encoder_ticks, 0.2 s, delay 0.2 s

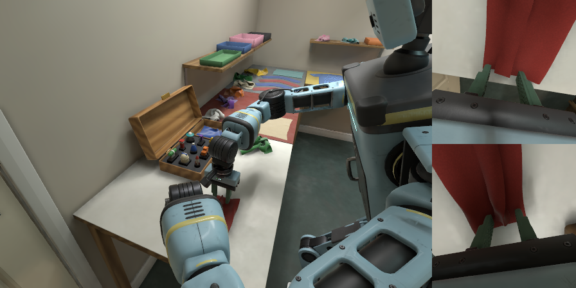R joints 99 0 -96 76 77 -81 -9, 465 71 802, -1 0 -100, 100 -5 -1, 39. L joints 96 54 -90 104 76 -78 -40, 472 289 804, -1 0 -100, -100 3 1, 46. Torso joints 424. Base. Camera 295 573 1374, 31 -78 -55, -92 -38 3
3175,2042,960,2911,2921,1126,1942,39,3138,2666,1019,3231,2908,1165,1591,46,424,0,0,2048

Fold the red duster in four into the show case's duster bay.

3175,1996,966,2860,2924,1120,1936,90,3153,2633,1005,3239,2908,1160,1631,90,424,0,0,2048
